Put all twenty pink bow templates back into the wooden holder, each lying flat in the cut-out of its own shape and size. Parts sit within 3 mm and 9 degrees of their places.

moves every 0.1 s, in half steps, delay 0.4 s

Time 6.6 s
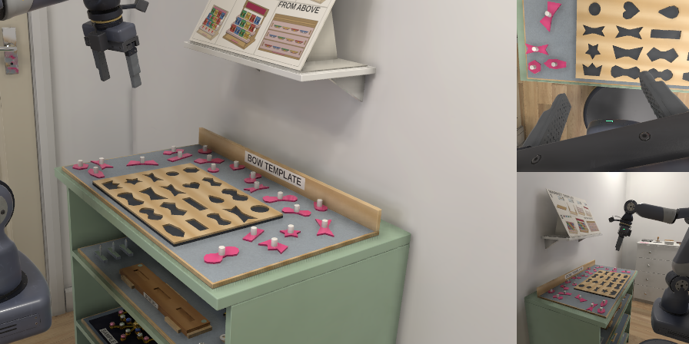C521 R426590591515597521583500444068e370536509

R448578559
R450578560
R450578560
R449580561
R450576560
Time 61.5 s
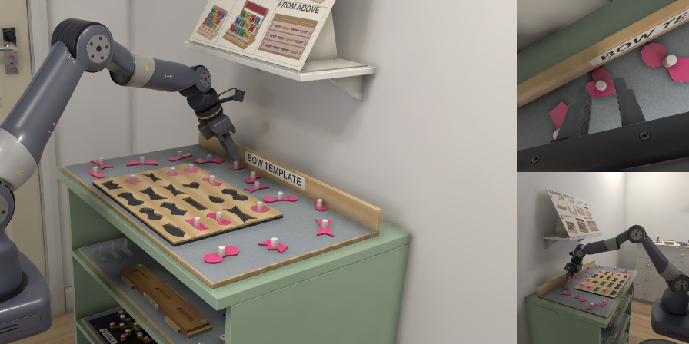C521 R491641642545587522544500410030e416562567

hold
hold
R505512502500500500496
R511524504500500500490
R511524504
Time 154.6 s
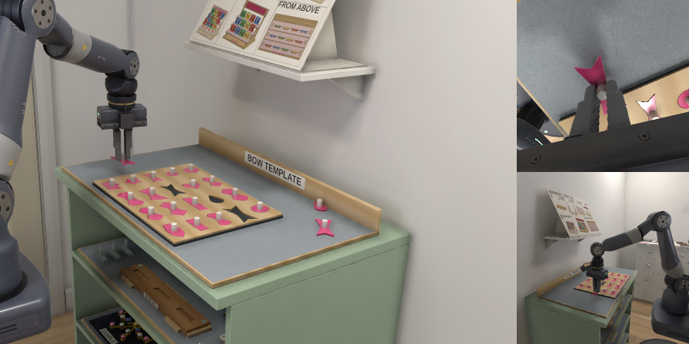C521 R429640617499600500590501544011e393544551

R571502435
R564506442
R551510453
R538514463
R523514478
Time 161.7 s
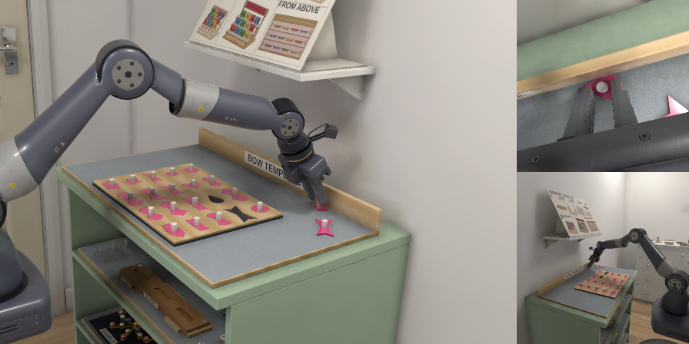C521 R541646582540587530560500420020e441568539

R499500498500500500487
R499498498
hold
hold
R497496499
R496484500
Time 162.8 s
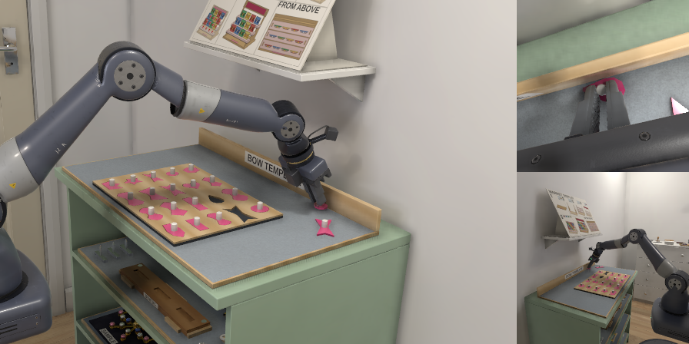C521 R540644582540587530560500420011e441567539

R391490497500490500500
R391496497500490500500
R392500499501488502500
R392500499499488503500
R398500498499488503500
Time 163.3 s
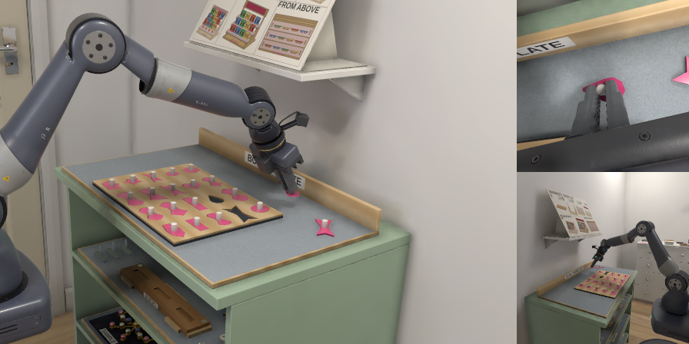C521 R515638582537586534569500427010e425552535

R409504498500488500500
R428510497500490500500
R446514498500492500500
R469516499
R482514499501496502500
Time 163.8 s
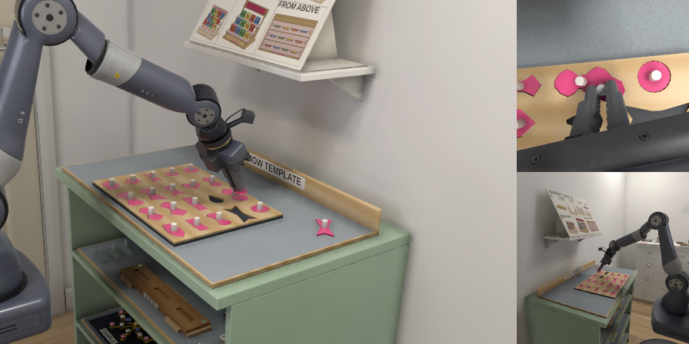C521 R488639581533586538576500435010e406542530

R493508499
hold
hold
hold
R501506502500498500500
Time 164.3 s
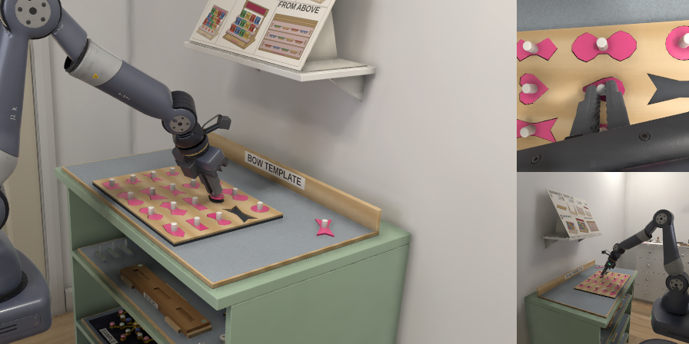C521 R482643581531586540579500438010e403541529

R499512503
R502510504500498500500
R502504504
R498502501
hold
hold
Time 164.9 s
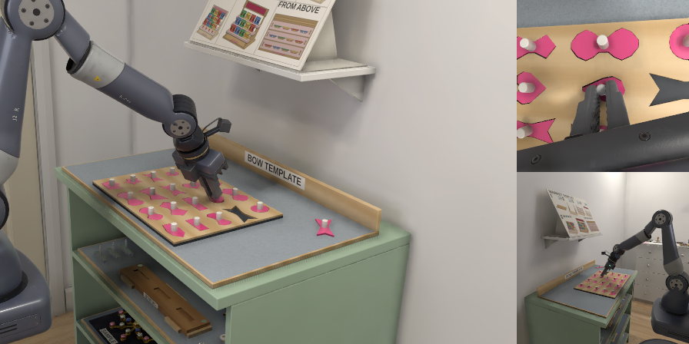C521 R482645582530587540579500439010e404542530

R501500497
R501502497
R500504500
hold
hold
R499502498500500500512
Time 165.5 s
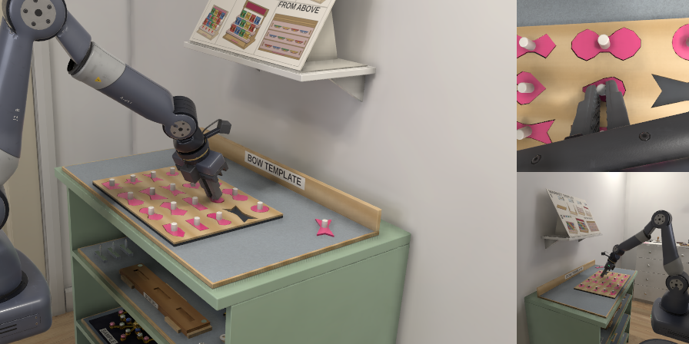C521 R482645582530587540580500440010e405542530

hold
R500500500
hold
R500496500500500500504
R500484500
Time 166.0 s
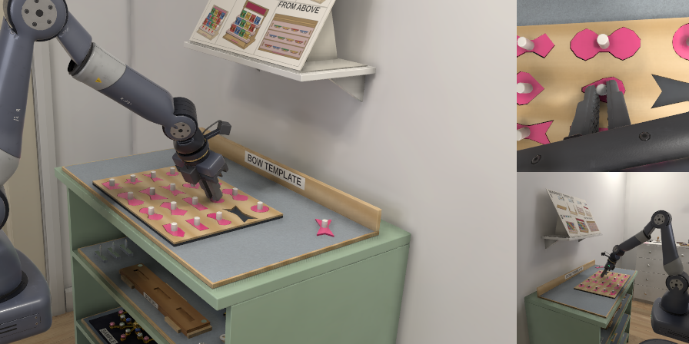C521 R482646582530587540580500439022e405542531

R503472497498502501504
R519470489495506504500
R539478480494508505500
R562488467494510505500
R580494459494510505500
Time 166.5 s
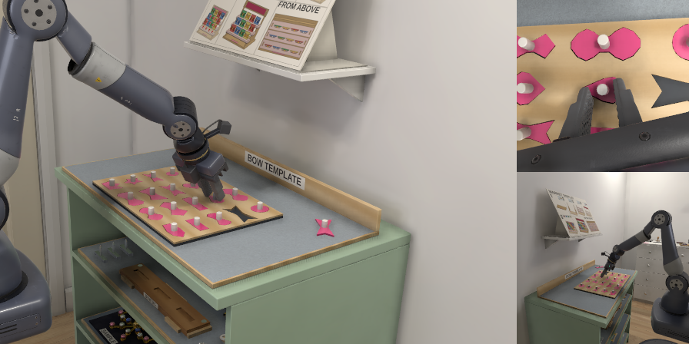C521 R482643582530587539579500439030e404541530

R589498455493510508500
R591500454493510508500
R591500454494510505500
R591500454494510505500
R589498455494510505500
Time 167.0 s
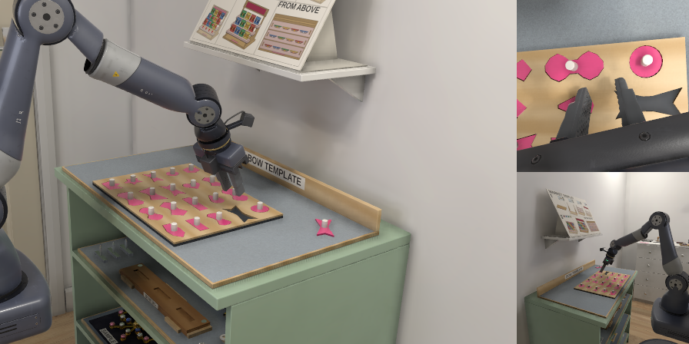C521 R500640573528591531573500432030e414546530

R588498456494512505500
R582500458494512507500
R575502462494510507500
R560504468494508505500
R545508477495508504500
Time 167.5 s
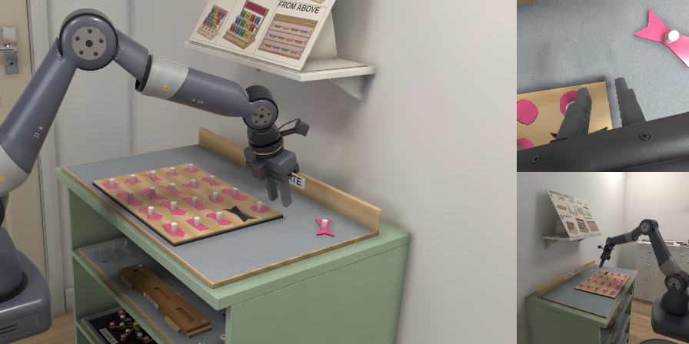C521 R525639561525594522566500425030e433557530

R525508488496506502500
R512506492
R505502496500500500500
R501500497
hold
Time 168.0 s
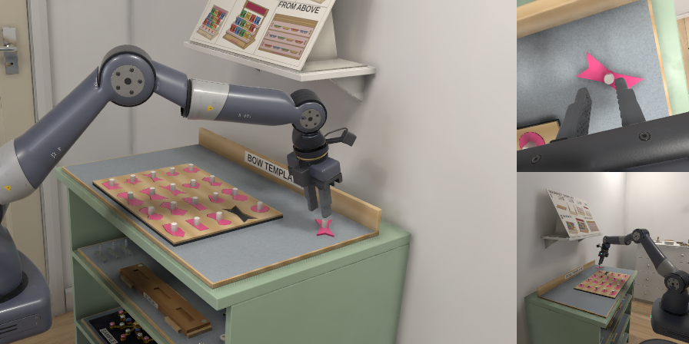C521 R540642554521597516560500420030e446571530

hold
hold
hold
R496496502
hold
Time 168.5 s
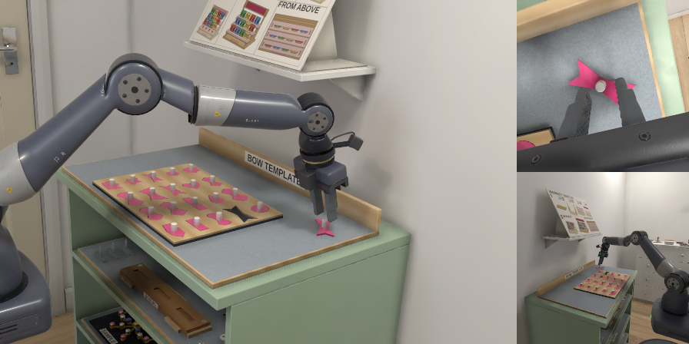C521 R541642553521597516560500420030e447572529

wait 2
R499512503500500500496
R500524504500500500490
R500524504
R499516503
hold
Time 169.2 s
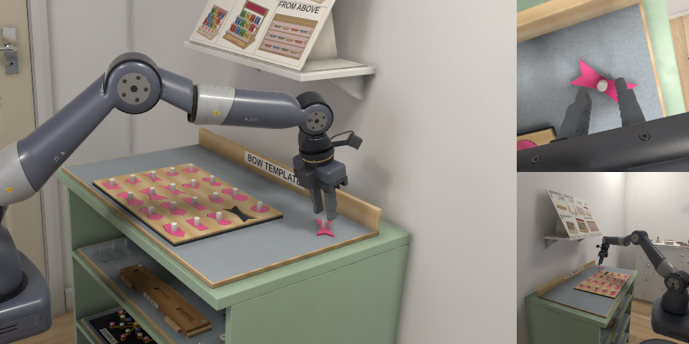C521 R541643554521597516560500420026e447572530

R499500498
R499498498500500500487
hold
hold
hold
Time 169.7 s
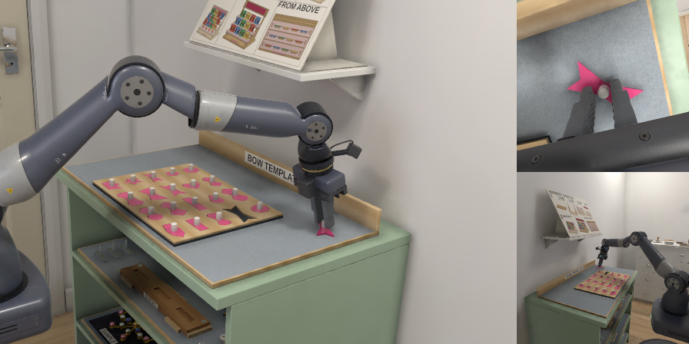C521 R541647554521597516560500420020e448573530

R497496499
R496486500500498500500
R491472500500492500500
R471466504500480500500
R449466508500470500500
R423474515500466500500
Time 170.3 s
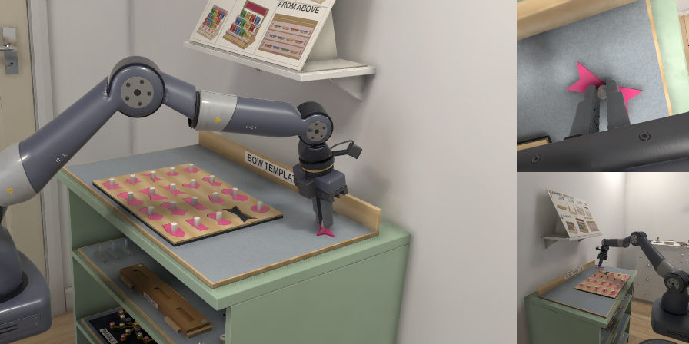C521 R541646554520597516561500420011e448573530

R407484518500466500500
R399492520500466500500
R396496519500466500500
R402500516500464500500
R413504516500466500500
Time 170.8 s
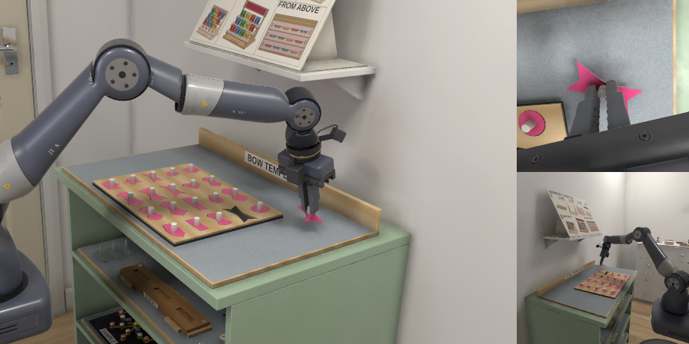C521 R528639557516597520577500436011e436560529

R429510513501470502500
R449514508501476502500
R469514505500482500500
R484514503500488500500
R494508501
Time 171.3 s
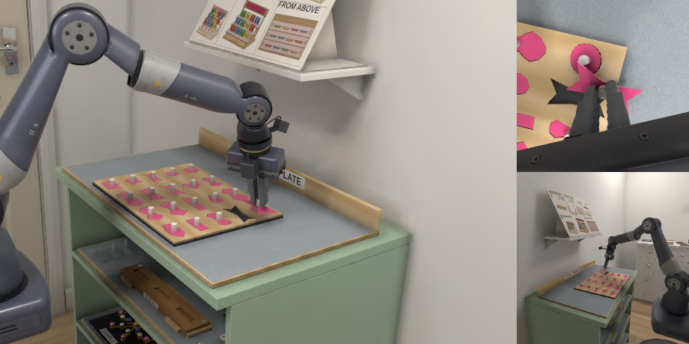C521 R502640562510596524593499465011e421549528

hold
hold
hold
hold
hold
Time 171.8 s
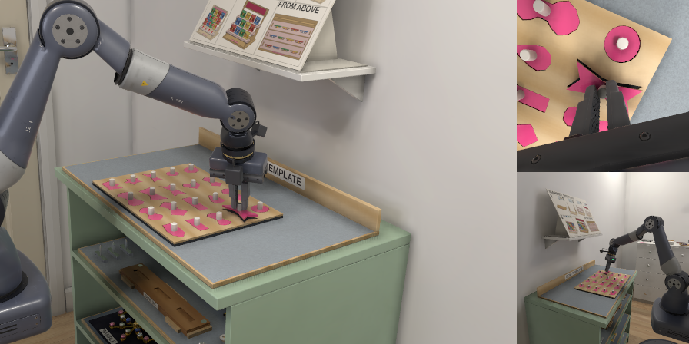C521 R496643563506596526597500476011e420548529

hold
R500506500500498500500
R500510500
R501508502
R499502503
hold
R496500500
R497500499
R501500497
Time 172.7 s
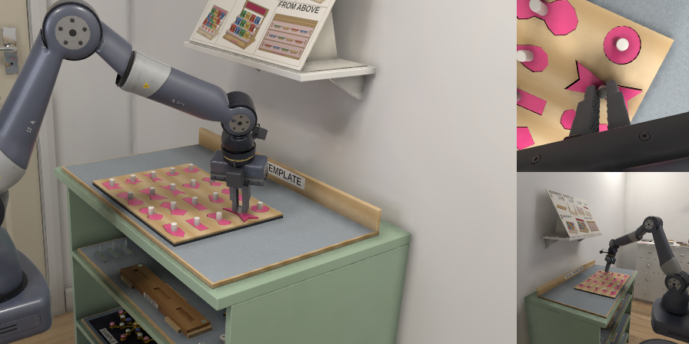C521 R497645563506597525597500477011e421549529

R501504497
R500506500
hold
hold
R500502500500500500511
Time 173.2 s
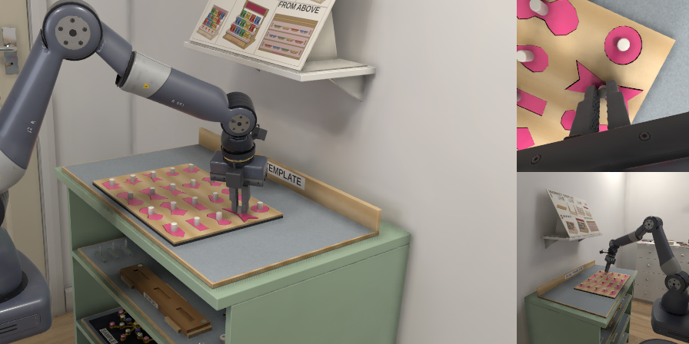C521 R497645563506596526597500477011e421549529

hold
hold
hold
R497490499500500500504
R497478499
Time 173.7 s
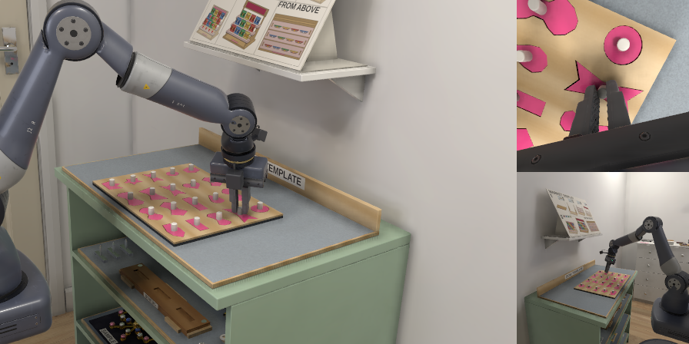C521 R497646563506596526597500477022e422549529

R491460500497502499504
R476442500497504499500
R457428498498508501510
R439420497496512502500
R428418497495512502511
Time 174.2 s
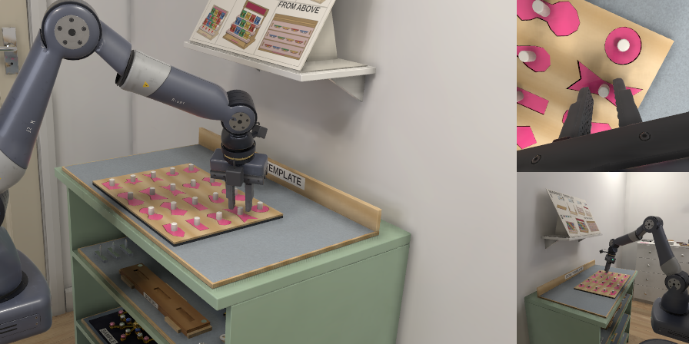C521 R495640563506597524597500476030e419548529

R425416499495512502500
R425414499493514503511
R427416498493514503500
R427416498495514504511
R424416497495514504500
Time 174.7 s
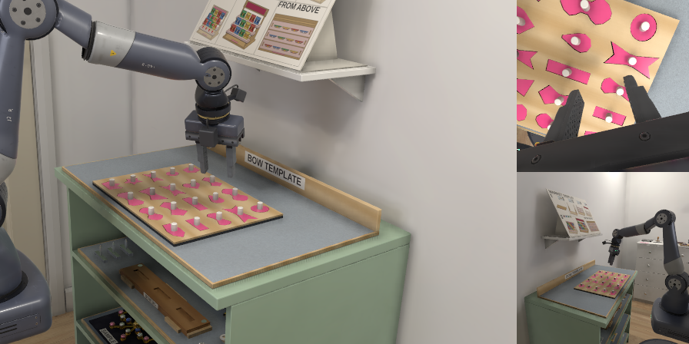C521 R480620563508598520594500467050e399539525

R427416498495514504511
R427414498495514504500
R428416500495512504512
R427416498494512505500
R431420498494514505512
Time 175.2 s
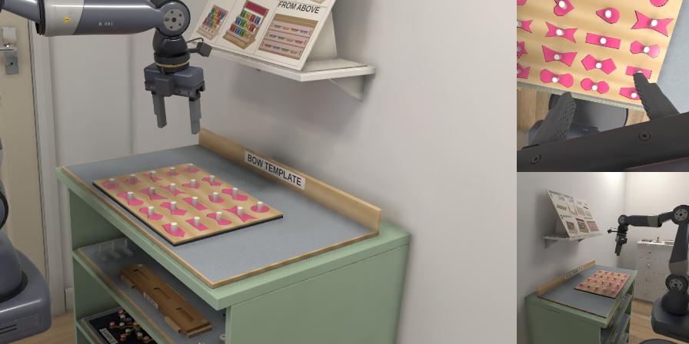C521 R457595562508599513588500453080e379536518

R440428499495512504500
R453446499497508503511
R469464499499506503500
R485480500
R496492500
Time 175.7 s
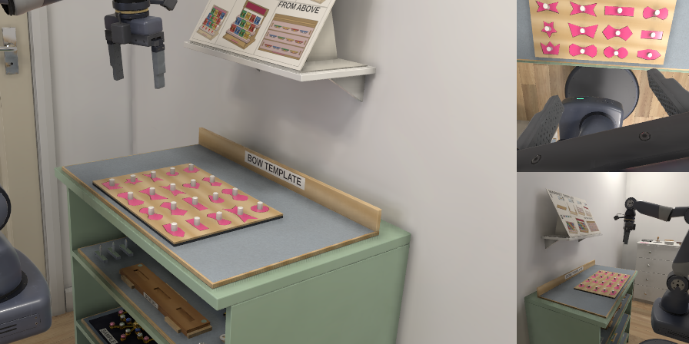C521 R440575562506599508582500443100e369536512

hold
hold
hold
hold
R502502499
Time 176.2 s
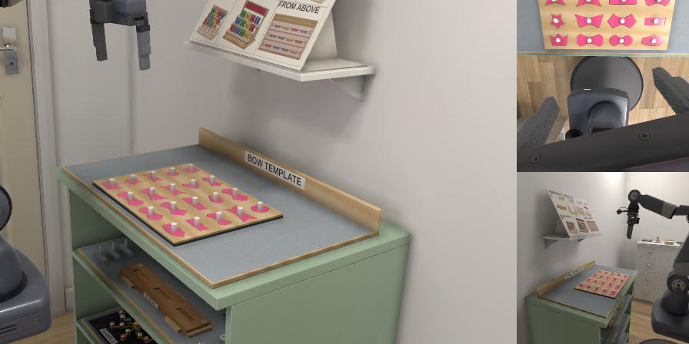C521 R436570562505600507581500441110e368536511

hold
hold
hold
hold
hold
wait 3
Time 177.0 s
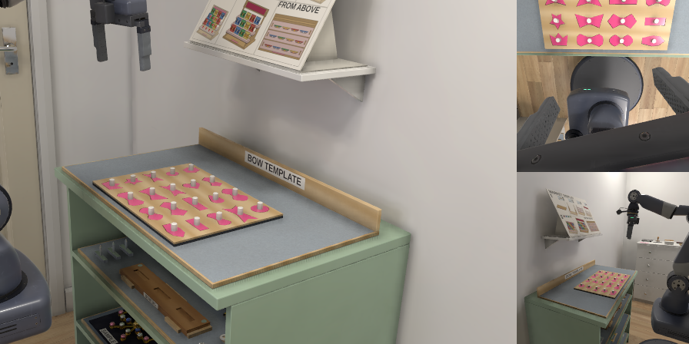C521 R436570562505600507581500441110e368536511

R500500500
hold
hold
hold
hold
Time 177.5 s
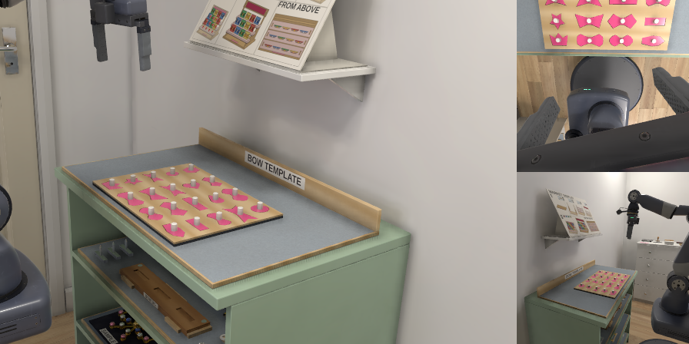C521 R436570562505600507581500441110e368536511

done
